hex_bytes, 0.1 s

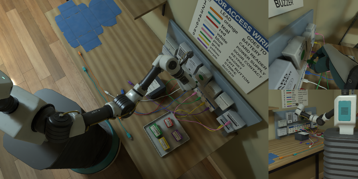R 279 1022 423, 47 85 24, 46 0 -89, 1, tips 17 35 124, 17 57 126, 6 45 62, -10 43 56, -22 42 51. Base. Camera 1216, -4 93 36, 100 5 0

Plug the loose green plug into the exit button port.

80F7FD8098027FE824FFF800800800800800800800800800800800800800800800800800800
